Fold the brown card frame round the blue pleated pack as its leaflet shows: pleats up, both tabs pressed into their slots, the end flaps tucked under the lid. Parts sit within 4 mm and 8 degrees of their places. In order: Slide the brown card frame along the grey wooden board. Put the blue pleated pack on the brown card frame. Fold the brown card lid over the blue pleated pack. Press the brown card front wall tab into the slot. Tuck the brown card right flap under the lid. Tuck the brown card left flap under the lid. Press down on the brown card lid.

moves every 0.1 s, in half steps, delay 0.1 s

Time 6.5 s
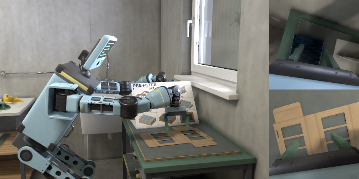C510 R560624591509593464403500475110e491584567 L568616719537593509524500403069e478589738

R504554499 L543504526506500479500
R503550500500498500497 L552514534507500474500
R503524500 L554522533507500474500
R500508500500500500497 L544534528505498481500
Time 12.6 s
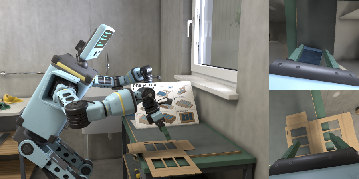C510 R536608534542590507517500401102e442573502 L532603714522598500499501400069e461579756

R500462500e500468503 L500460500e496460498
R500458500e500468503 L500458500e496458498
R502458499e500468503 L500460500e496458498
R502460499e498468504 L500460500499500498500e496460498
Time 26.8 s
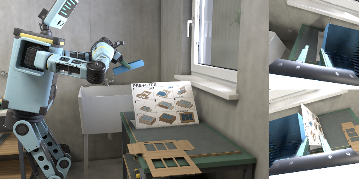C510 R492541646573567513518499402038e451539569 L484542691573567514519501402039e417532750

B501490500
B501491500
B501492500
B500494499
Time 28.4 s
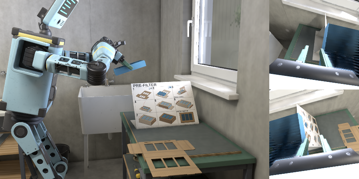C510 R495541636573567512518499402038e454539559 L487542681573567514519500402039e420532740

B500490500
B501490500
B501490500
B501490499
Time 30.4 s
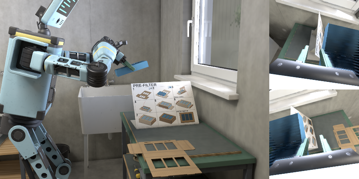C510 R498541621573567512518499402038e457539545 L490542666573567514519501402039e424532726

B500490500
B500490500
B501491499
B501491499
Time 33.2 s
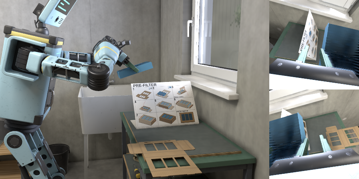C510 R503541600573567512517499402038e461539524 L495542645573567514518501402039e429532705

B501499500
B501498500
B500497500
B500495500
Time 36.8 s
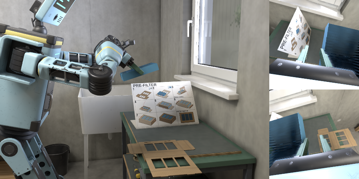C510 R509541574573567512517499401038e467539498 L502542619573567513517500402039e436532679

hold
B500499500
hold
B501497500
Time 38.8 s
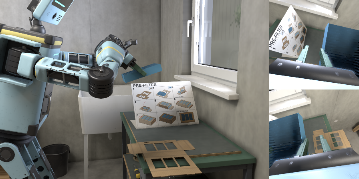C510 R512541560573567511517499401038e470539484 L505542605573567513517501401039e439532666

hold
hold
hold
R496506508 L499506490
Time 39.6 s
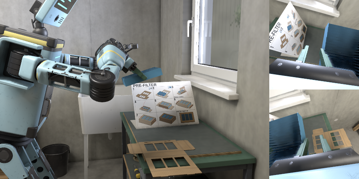C510 R513548559573568511516499401038e472544483 L505549605572568513518500402038e441540665

R496548508e521550506 L498548488e522566495
R496546508e518548506 L498546488e519562495
R496542508e516546507 L498542488e519558495
R496534508e515542508 L498532488e518550493
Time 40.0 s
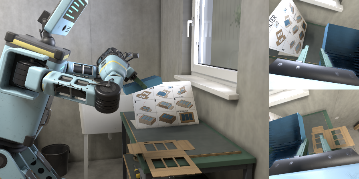C510 R513559560572569511517499401038e476555484 L505560604572569513517500401039e445555665

R496534508e514540507 L497532490e516548494
R496536508e514540507 L498534488e515548496
R495536507502500499500e512542508 L499534490e513548494
R496534508e511540507 L499532490e512546495
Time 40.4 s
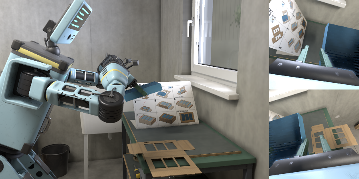C510 R513568559572568511517499401038e479565484 L505568604572569513517501401039e448565665

R496534508e511538507 L497532490500502497500e512544495
R496536508e510540505 L497536490e510546494
R496534508e508538506 L499532490e509542495
R498532507502498499500e508534506 L499532490e507540496
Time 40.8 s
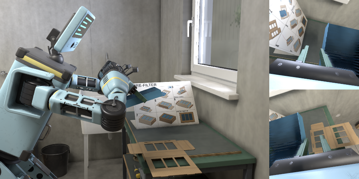C510 R513576560572568511516499401038e480573484 L505576605572568514518501402039e450575664

R498534507e508534504 L498534488e507540496
R498538507502500499500e507536505 L498536488499504498500e507544496
R496536508e508536506 L499534490e507542496
R496538508e508536506 L499536490e507542496
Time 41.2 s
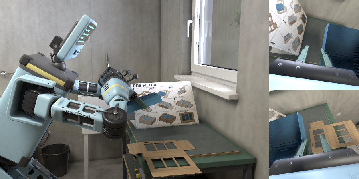C510 R513583559573568512517499401038e481579484 L505584604573568513517501401039e451582664

R496538508e507536505 L498536488e509542495
R497538505e507536505 L498536488e509544495
R498538507e508536504 L498536488e509544495
R496536508e510534505 L499534490e509542495
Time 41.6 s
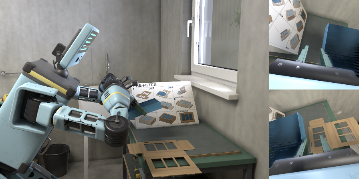C510 R513592559573568512516499401038e483589484 L505593604573568513517501401039e452594664

R496528508e511530507 L499526490e510538494
R496516508500500497500e508518506 L497514490497502497500e510526494
Re507504505 Le506512495
R496498508502498499500
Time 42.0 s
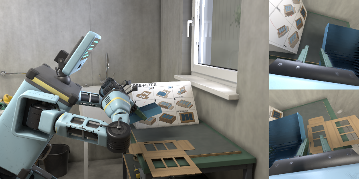C510 R513596559574567511516499401038e485593485 L505597604573567513518500402039e454599663

R496500508
hold
hold
R512510490501500507500e498486476 L517508473499504508500e512478487
R528522471502500514500e492468447 L534516453500504516500e525456477
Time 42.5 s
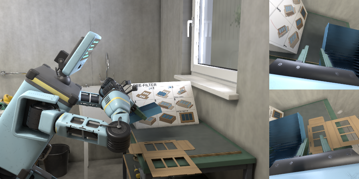C510 R513596559573567512517499401038e485591482 L505597604573567513518500402038e455597663

R545534454503500519500e485474432 L547528434498504520500e530444467
R551546446503500519500e479500434 L552540428497504518500e531444459
R551554446503500519500 L553550429497504518500e528446453
R550562448501500520500 L553556429497504518500e526462444
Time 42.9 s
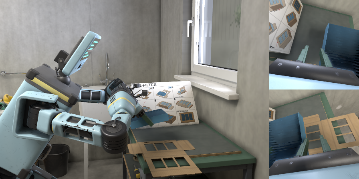C510 R523605548563576511516501401038e480590468 L516604593563577513517503401039e461586655

R547566450503500519500 L551558433497504518500
R544568455501500517500 L547560437499504517500
R533554467500500513500e486526486 L533550449499504511500
R520540480501500507500e489524493 L522536464497504505500
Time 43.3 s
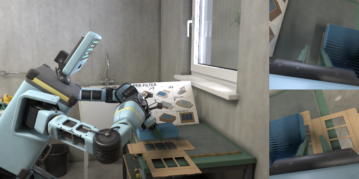C510 R533618536553584511515503401039e476595461 L526617581552585513516506401039e465586642

R508520494 L511518475
R501508504
R498502507
hold
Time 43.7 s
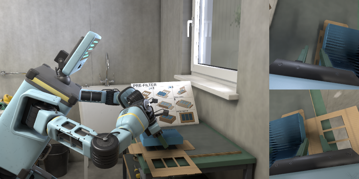C510 R535622533551585511515504401039e475596460 L529621579551585512515505401039e465587640

R496502508 L498500488498502501500
R496512508503498500500 L497510490500500500500
R498524507504496502500 L495520488
R498532507 L494526487500500500500
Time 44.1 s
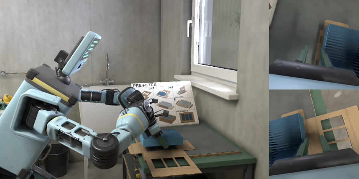C510 R535624533551585512516504401039e474598460 L528622578550585513516506401039e465588639

R498532507503498500500 L494526487503500500500
R496524508504498499500 L495522488
R496516508 L498516488
R498508510 L499506490497502500500
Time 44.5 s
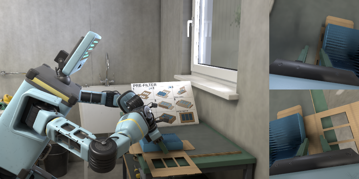C510 R535630533550585514517506402039e472600458 L528627578550585516517508402039e465590638

R499502508500500500489 L498500491497502500489
R498500507 L498498494
R499500498500500500479 L499500498499502498475
R501498492 L500498506500500500500
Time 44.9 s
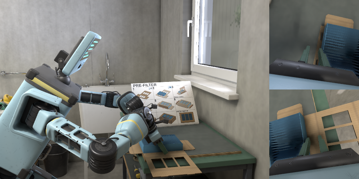C510 R535631534550585514517506402021e473600459 L528628577550585514516507402021e465590638

R499494490500500500497 L498492507500500500496
R495480475502500499500 L496472508
R486468459 L491452508499500498500
R466470437502500496500 L475436492497500490500
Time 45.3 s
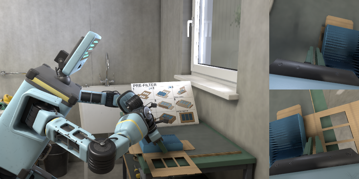C510 R535629531551585514517507402010e471599456 L527625579551585514516507402009e465589639

R449480420502502496500 L460434474493500480500
R438496414503502495500 L447456453492500475500
R434508415502502493497 L442486437491500474497e506484485
R432516419502502493500 L448520432491500474500e506480476
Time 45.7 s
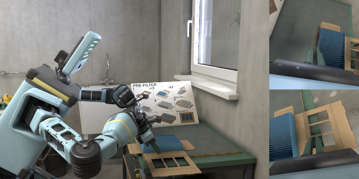C510 R523625513554582516516508402010e454594435 L518613572563577510516499401009e465584640

R434522422502500496500 L461542438491500476491e505492469
R448534426502500496500 L482548457492502481500e502510475
R470552439503502495495 L500542479496500485500e501510486
R511568473 L506532492496500493500e500506494
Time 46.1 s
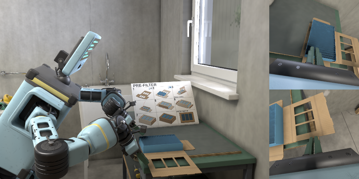C510 R511631496558580517516509402000e434584423 L511621560575565505515490402000e466584635

R545578501502500496500 L503526497
R550566513 L503528500
R537548510 L501534502
R521524506
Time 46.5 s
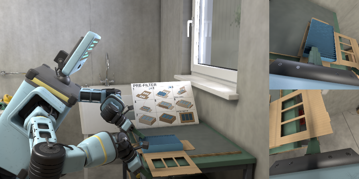C510 R518645496560578518516510402000e439592426 L511622560578562505515488402000e466585635

hold
R503502500
R503502500
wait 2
R506502500
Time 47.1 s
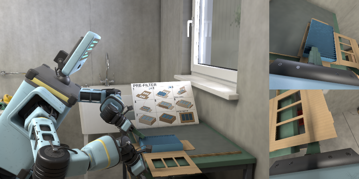C510 R519647496560578517516510402000e439593426 L511622560579561505515489402000e466585635

R507504499
hold
R503502500
hold
hold
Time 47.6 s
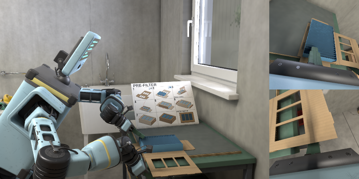C510 R520647496560578518516510402000e439593427 L511622560579561505515489402000e466585635

R502470493507500502500
R501436489515500503500
R500414494521500503500
R501406504522500505510
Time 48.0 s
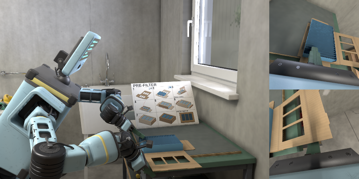C510 R519636495559577525515519403000e436587424 L511622560579561505515489402000e466585635

R503400516524498506508
R501400526525498508524
R499402540525498511500
R500406555524496513532e536498514
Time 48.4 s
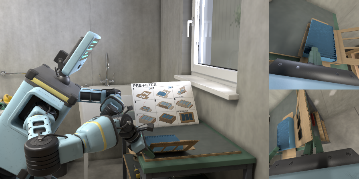C510 R518614501554575539515537408024e436583424 L512622560579561505515489402000e466585635

R501416572524494516500
R502428587523492518522
R514446591523492518500 L499536498501502510500
R525470594518490519518
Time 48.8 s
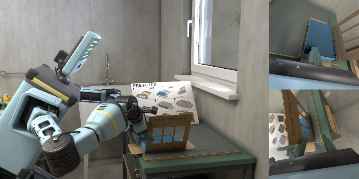C510 R518599518542574553514552416060e451586432 L512622560579561506515489402000e466585635

R537494594514488520500
R548508588510488521504e578516578
R557516586507488520500e576508585
R562520586507486520500
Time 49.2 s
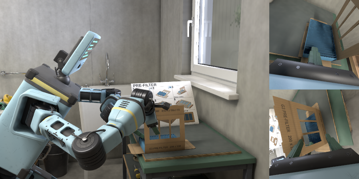C510 R527599538525575561513560421077e469590449 L512622560579560506515489402000e466585635

R566528578507488518500
R561528566503490513500
R539520540501494507500
hold
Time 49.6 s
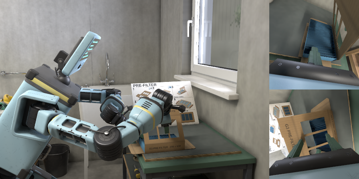C510 R538604552512575565513564424077e479591466 L512622560579561506515489402000e466585634

R506504498
hold
R508508504498500501500
R531518521502492506500
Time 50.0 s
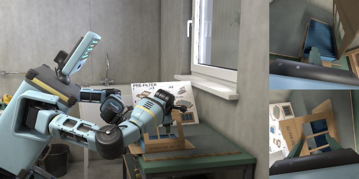C510 R539604552512575565513564424078e480591467 L512622560579561506515489402000e466585635

R550530541506484510500
R543540548506486510500
R522544542504492507500 L500532497
R507544533503498503500 L500526497
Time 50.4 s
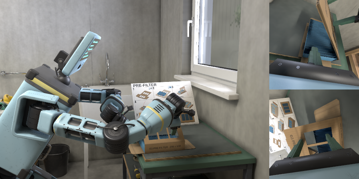C510 R546611560500572569516568428078e484592481 L512622560579561506515489402000e466585634

R502544527503500503500 L500518497
R501538517 L500510497
R502526506 L495502497e500492503
R501520502 L472488492e502470496
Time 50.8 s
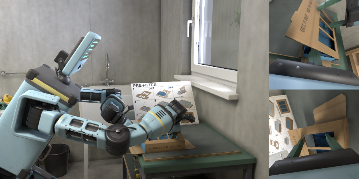C510 R545616564499571570515569430077e484596483 L511622560578563505515490402000e466584635

L451470492e503456495
L453442500498500510500e501454502
L471422509497498518500
L505418519495498522500
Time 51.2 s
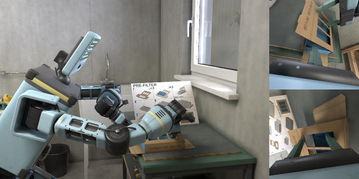C510 R545616564499572570515569429076e484595483 L502610560573568504516489402000e466574635

L542428525495498522500
R501520502500500500500 L574450526497498521500
L587480523497498521500
L579516520499498517500
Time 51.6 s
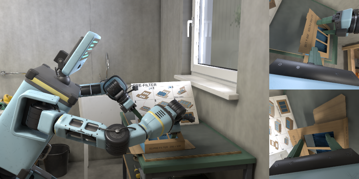C510 R545616564500571570516569430076e484596483 L515599565561579503519489402000e466569638

L561546517499498511500
L534564513
L512570514498500501500
L499568514
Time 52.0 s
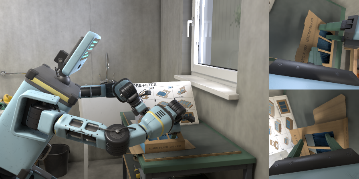C510 R545616564500572570516569429076e484596483 L523611568556582503521490403000e466576639

L499564511
L501556507
R503518500498500501500 L503542503
R503510495489500499500 L501524502
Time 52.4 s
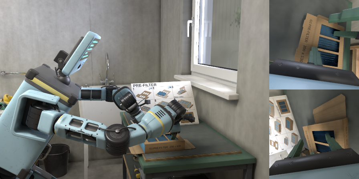C510 R545616564499572569515569429076e484595484 L522622570557582503521489403000e465582641

R505502488479500497497
R508490475474500493500
R507478468475500492495
R507484462475500495500
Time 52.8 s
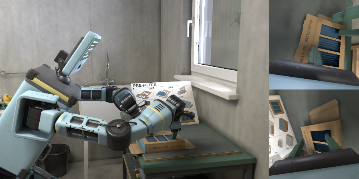C510 R547614560503583556518555418068e485589484 L522622570557582503521489403000e465582641

R509498458473500496496e505464496
R509514461474500493500
R509526467474500493500
R508536475475500495500
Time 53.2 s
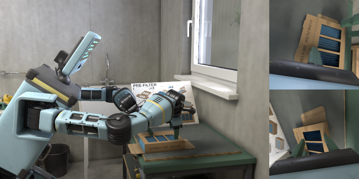C510 R548616551507592538520536409064e486584483 L522622570557582503521489403000e465582641

R506540485479500497500
R502534493
R502526499497500500496
R500524503
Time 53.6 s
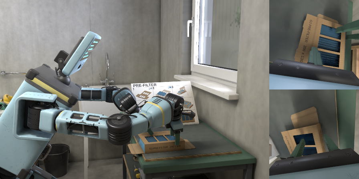C510 R549623549508595529520527406060e486586484 L522622570557582503521489403000e465582641

R500524506500500500496
R501524504
R500526503500500500496
R501526502
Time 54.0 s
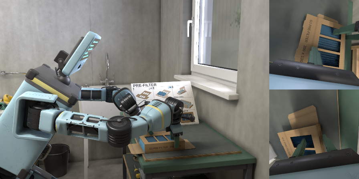C510 R549627550509595530520528406053e486588484 L522622570557582503521489403000e465582641

R502528499496500501496
R502528499496500501500
hold
hold
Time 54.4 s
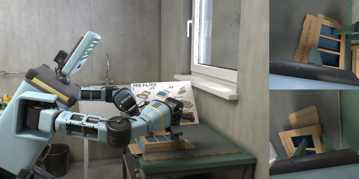C510 R549627550509595531521529407052e486588484 L522622570557582503521489403000e465583641

R500528497494500502496
hold
hold
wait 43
R502530499 L514494532e495486525
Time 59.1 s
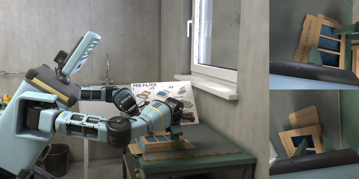C510 R549627550508595531520529407051e486588484 L522622570557582503521489403000e465583641

R502532499 L528480565
R500534497494500500506 L550486578
L561506569
L550526541
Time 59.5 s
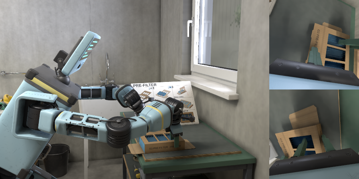C510 R549627550509594532520530407051e485588484 L531620584557582503521489403000e463581650

L533534514497502500500
L518534500494500500500
L509528495493500498500
L506524492493500498500
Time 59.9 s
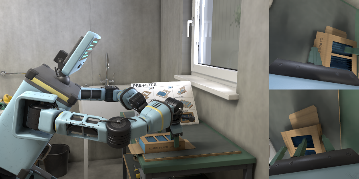C510 R549627550509594532520530407051e485588484 L535626586557582500520486403000e462584651

L508520491494500500500
L507516489494500500500
L507512489494500500500
L507508486493500498500
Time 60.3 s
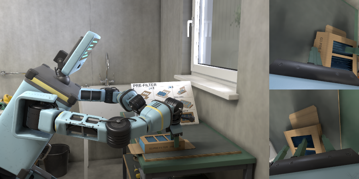C510 R549627550509594532520529407051e485588484 L535628585558582497520482404000e462586652

L509506482493500498500
L509506482493502498500
L509504479492502499500
L509506479
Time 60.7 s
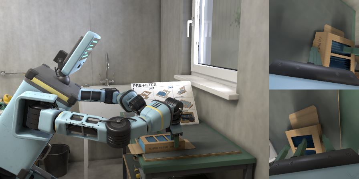C510 R549627550509594532521529407051e485588484 L536628583559581493520477405000e462587651

L508508478497500500500
L509508477
L509506477
hold
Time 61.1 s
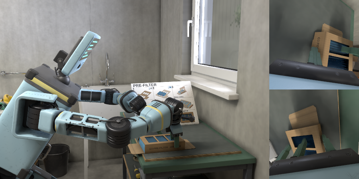C510 R549627550509594532521529407051e485588484 L536628580558581493521477405000e462588649

L506502485
hold
L507502486496502498500
hold
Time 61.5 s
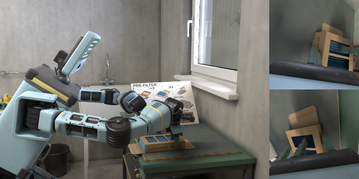C510 R549627550509594532521529407051e485588484 L536629580558581493521477405000e463588649

hold
hold
hold
hold
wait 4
